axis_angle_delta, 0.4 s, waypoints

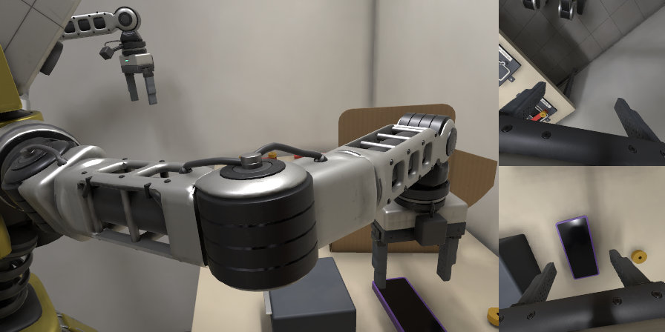R 419 -500 68, 0 0 -100, 80 -60 0, 85. L 399 285 272, 0 0 -100, 0 100 0, 110. Base. Camera -22 -695 423, 58 73 -35, 76 -65 -9

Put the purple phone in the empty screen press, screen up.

right position: -0.4 0.2 -2.3; rotation: 0.06 -0.02 1.00 0.2; gripper: 7.8
left position: -0.1 0.1 0.0
base: 0.0 0.0 0.0
